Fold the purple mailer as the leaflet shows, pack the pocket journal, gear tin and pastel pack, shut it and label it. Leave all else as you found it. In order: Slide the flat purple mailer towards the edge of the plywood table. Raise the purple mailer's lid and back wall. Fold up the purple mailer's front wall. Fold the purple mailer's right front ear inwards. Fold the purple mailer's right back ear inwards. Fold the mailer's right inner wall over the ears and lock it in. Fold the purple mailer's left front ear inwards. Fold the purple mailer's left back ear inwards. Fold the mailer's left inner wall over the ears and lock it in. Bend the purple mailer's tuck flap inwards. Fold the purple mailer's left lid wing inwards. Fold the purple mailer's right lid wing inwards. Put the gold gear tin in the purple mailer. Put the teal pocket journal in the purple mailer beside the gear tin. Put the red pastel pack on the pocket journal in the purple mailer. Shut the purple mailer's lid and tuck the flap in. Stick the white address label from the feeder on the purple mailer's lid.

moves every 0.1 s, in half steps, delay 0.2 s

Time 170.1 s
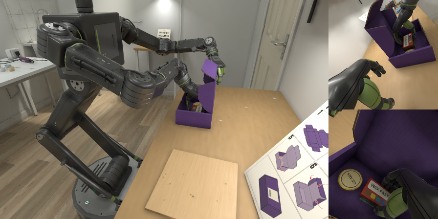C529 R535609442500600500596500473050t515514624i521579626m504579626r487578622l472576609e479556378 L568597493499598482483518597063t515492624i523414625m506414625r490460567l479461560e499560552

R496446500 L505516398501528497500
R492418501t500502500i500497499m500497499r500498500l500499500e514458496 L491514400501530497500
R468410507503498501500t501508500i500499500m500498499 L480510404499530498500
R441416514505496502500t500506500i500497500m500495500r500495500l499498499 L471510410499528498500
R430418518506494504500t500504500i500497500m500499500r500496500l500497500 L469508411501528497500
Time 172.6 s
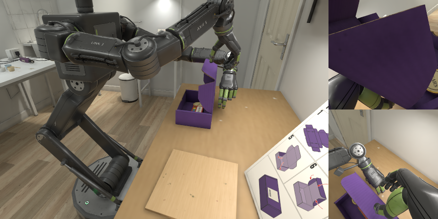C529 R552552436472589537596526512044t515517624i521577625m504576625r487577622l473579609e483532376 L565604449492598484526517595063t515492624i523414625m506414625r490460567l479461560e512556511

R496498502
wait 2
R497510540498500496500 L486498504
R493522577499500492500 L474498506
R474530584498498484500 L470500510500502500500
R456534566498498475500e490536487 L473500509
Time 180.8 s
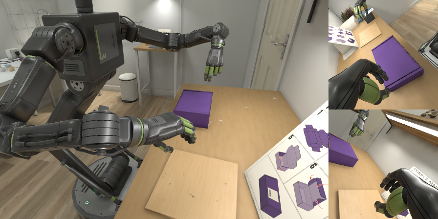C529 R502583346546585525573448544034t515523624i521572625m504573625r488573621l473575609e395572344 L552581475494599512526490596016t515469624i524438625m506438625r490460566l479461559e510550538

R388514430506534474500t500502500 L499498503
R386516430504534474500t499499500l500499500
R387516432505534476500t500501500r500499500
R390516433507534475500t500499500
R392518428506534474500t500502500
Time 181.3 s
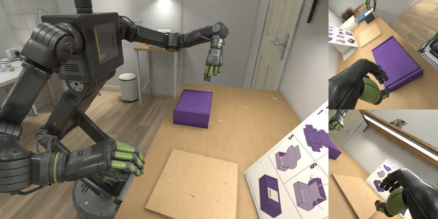C529 R472587326570571510569429518033t515524624i521571625m504572625r488572621l473573609e375586367 L552581475494599512526490596016t515469624i524438625m506438625r490460566l479461559e510550538

R399524425506534474500t500507499i500497500m500499500e500524548
R430536414505534476500t501512498i500494499m500497500e522520517
R467548405504530479500t500497500i500500501m500500501e548518486
R492538430504518483500t500493501m500499500e545512477
R502514469501508493500e521504487
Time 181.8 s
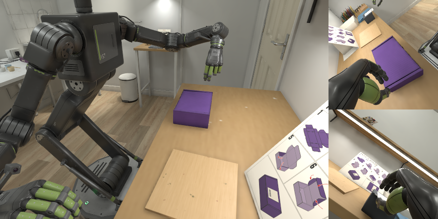C529 R450595302584553489552415494023t516531623i521567625m504571625r488571621l473573609e378592377 L551581475494599512526490596016t515469624i524438625m506438625r490460566l479461559e510550538

Ri500501500m500499500
hold
hold
hold
hold
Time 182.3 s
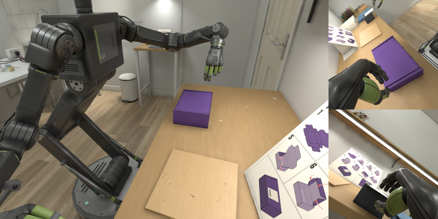C529 R450597298585550487549413492032t515523624i521570626m504570625r488571621l473573609e381593375 L552581475494599512526490596016t515469624i524438625m506438625r490460566l479461559e510550538

L502498504
R501496502 L500498504
L499498503
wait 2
R526498494t500501500i500498500r500497500l500497500
R553498487t500505499i500496499m500499499r500494500l500494500
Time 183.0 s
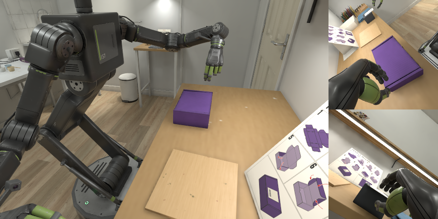C529 R450597298585550487549413492032t515523624i521570626m504570625r488571621l473573609e381593375 L552581475494599512526489596016t515469624i524438625m506438625r490460566l479461559e510550538

R558498484t500504500i500494500m500495500r500496500l500496500
R548498486t500504500r500497500l500496500
R527496491
Rt500501500i500498499m500499500
Rt500505499i500497499m500499500
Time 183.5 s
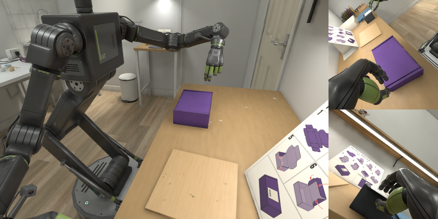C529 R463597294586550487549413492022t515528624i521564626m504566625r488566621l473567609e389593370 L552581475494599512526489596016t515469624i524438625m506438625r490460566l479461559e510550538

Rt499500500i500498500r500493500l500494500
Rt500504499i500497499m500498499
R499498503t500502501i500496500m500495500r500496500
Rt500502501r500495500l500495500
Rt500502501m500496501l500495500
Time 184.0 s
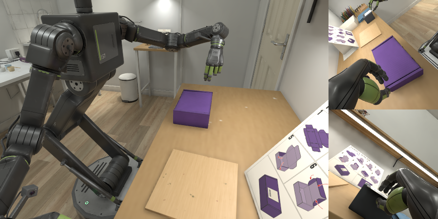C529 R463597294586550487549413492015t515532623i521560625m504563625r488559621l473561609e389593370 L552581475494599512526489596016t515469624i524438625m506438625r490460566l479461559e510550538

Rt500504500i500496500m500495500r500495500l500495500
Rt500505500m500495500r500495500l500495500
Rt500505500i500496500m500494500r500495500
Rt500505500i500496500m500495500r500499500
Rt500505500i500496500m500499499r500501500
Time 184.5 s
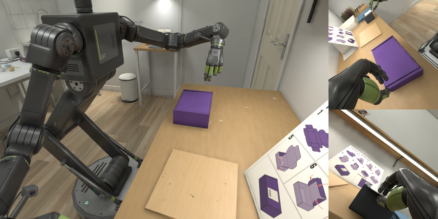C529 R463597294586550487549413492005t515536624i521556625m504556626r488554622l473554609e389593370 L552581475494599512526489596016t515469624i524438625m506438625r490460566l479461559e510550538

Rt500503499i500499500m500498499r500498499l500498500
Rt500507497i500498498m500496498r500498499
Rt501510496i499495497m500495498
Rt501511496
Rt501509497i499494498m501494498
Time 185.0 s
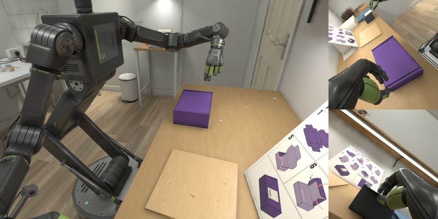C529 R463597294586550486549413492000t515540624i521554625m504555626r487553622l473551609e389593370 L552581475494599512526490596016t515469624i524438625m506438625r490460566l479461559e510550538

hold
R498498501
R501482502
R503464501
R504446498
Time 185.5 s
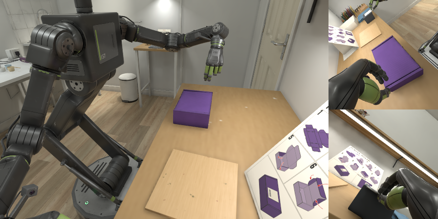C529 R463596294586550486549413492000t515541623i520553625m504554626r487553621l473551609e388593370 L552581475494599512526490596016t515469624i524438625m506438625r490460566l479461559e510550538

R504434498e481484486
R506428498e480482482
R508426499e483482481
R510426498e487480479
R508430499
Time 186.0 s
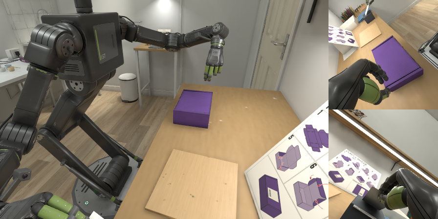C529 R465579293585550487549414492000t515542623i520553625m505553625r487552621l473551609e384589366 L552581475494599512526489596016t515469624i524438625m506438625r490460566l479461559e510550538

R504456500
hold
hold
hold
hold
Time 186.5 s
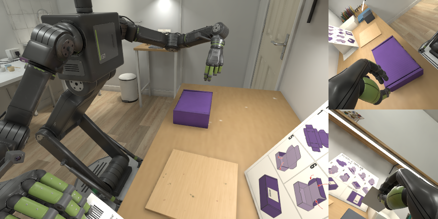C529 R466570293585550487549413492000t515542623i520553625m505553625r487552621l473551609e383586363 L552581475494599512526489596016t515469624i524438625m506438625r490460566l479461559e510550538

hold
R497496503
hold
R497498503
hold
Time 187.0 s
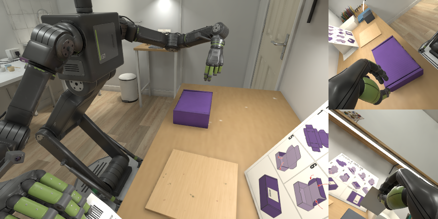C529 R466570293586550487549413492000t515542623i520553625m505553625r487552621l473551609e383586363 L552581475494599512526489596016t515469624i524438625m506438625r490460566l479461559e510550538

hold
R532496541499500503500
R565494579499500507500
R576492594499498509500e479502517
R575494592501498508500e479490502
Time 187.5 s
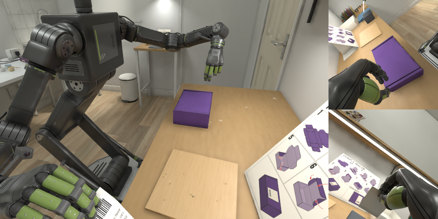C529 R473570301584552486552415492000t515542623i520553625m505553625r487552621l473551609e382588366 L552581475494599512526489596016t515469624i524438625m506438625r490460566l479461559e510550538

R574496590501498508500e483484490
R574496588501498508500e485474474
R569494582500498506500e488460460
R563496578500498506500e504468462
R562496580500496506500e541518494
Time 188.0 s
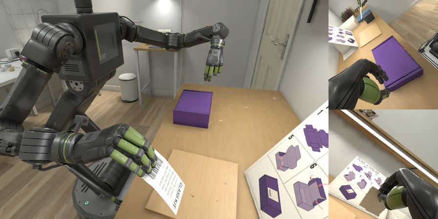C529 R494570325580559489558419492000t515542623i520553625m505553625r487552621l473551609e377581361 L552581475494599512526489596016t515469624i524438625m506438625r490460566l479461559e510550538

R566494585502496506500e579562528
R566492592502498506500
R560494598500500506500
R551496607
R540496611t500506498i500494498l500499500
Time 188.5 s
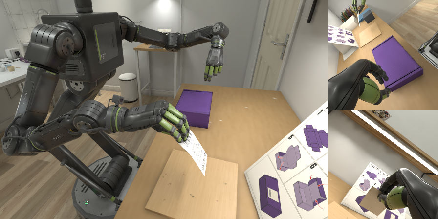C529 R512570349577564491563423492000t515542623i520553625m505553625r487552621l473551609e396594368 L552581475494599512526489596016t515469624i524438625m506438625r490460566l479461559e510550538

R532496612498498501500
R529496616
R526496615e538520566
R522496616e526508537
R515500615499500498500e516506528
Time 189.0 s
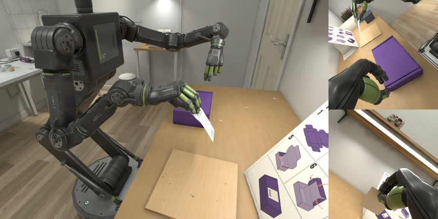C529 R522569381576564491564423493000t515541623i521553625m505553625r487552621l473550609e412604390 L552581476494599512526490596016t515469624i524438625m506438625r490460566l479461559e510550538

R509500615499502492500e508506536
R504500618498502490500e504506542
R500500619497502488500e505504543
R496500616497502488500e508502540
R495500619497502488500e516500532
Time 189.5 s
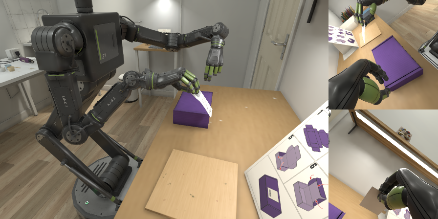C529 R525570410579560490560420492000t515541623i521553625m505553625r487552621l473550609e414606399 L552581476494599512526490596016t515469624i524438625m506438625r490460566l479461559e510550538

R496500616497502488500e529498523
R498502616499502487500e543496515
R497516597500502489500e539496505
R497534551e512498497
R500538515
